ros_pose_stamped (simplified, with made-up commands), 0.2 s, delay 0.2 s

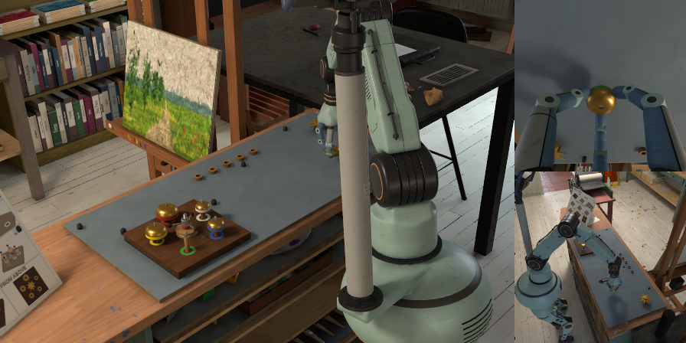R 416 -271 960, 0 0 -100, 53 85 0, 41, tips 0 -26 147, 25 15 146, -26 16 147. Base. Camera -737 1057 1877, 65 -58 -49, -68 -73 -3
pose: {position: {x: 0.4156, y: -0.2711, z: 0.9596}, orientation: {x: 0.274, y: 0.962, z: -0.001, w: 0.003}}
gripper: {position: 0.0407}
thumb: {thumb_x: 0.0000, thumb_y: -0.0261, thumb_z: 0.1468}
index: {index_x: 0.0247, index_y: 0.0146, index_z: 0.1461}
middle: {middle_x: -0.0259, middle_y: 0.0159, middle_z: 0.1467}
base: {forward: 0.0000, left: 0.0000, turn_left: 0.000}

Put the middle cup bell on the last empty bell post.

pose: {position: {x: 0.3960, y: -0.1703, z: 0.9790}, orientation: {x: 0.274, y: 0.962, z: 0.001, w: 0.001}}
gripper: {position: 0.0258}
thumb: {thumb_x: 0.0000, thumb_y: -0.0177, thumb_z: 0.1434}
index: {index_x: 0.0153, index_y: 0.0091, index_z: 0.1426}
middle: {middle_x: -0.0154, middle_y: 0.0086, middle_z: 0.1426}
